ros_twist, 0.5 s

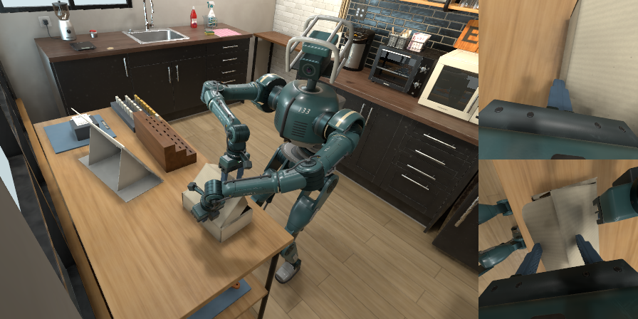R 457 51 170, 9 1 -100, 99 7 9, 67. L 591 69 68, -2 -34 -94, -100 -5 5, 0. Base. Camera 963 672 875, -52 -61 -60, -79 61 7

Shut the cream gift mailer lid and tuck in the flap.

right_twist: {linear: {x: 0.033, y: 0.002, z: -0.051}, angular: {x: 0.00, y: -0.07, z: 0.03}}
right_gripper: {position: 0.066}
left_twist: {linear: {x: 0.000, y: 0.000, z: 0.000}, angular: {x: 0.00, y: 0.00, z: 0.00}}
left_gripper: {position: 0.000}
cmd_vel: {linear: {x: 0.000, y: 0.000}, angular: {z: 0.000}}
